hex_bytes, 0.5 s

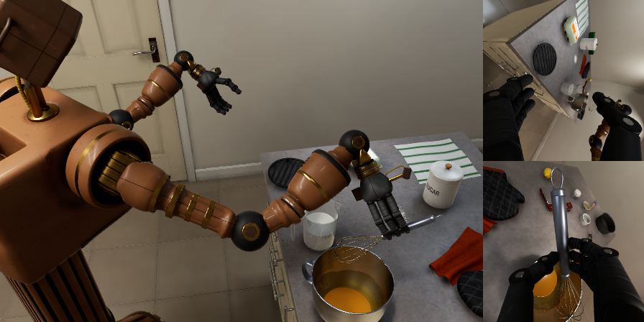R 344 855 743, 40 65 -65, -35 -54 -76, 12, tips 0 -15 144, 23 15 146, 0 15 146, -23 15 146. L -84 904 1457, 75 54 -39, 46 -84 -28, 95, tips 0 57 145, 23 -56 147, 0 -56 147, -23 -56 147. Camera 1193, -3 64 77, 100 5 0

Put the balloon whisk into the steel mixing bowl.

74D9E89E36DC6A4B97FFE8008008008008008008008008008008008007D089C8DD83D7B97B93F1800800800800800800800800800800800800
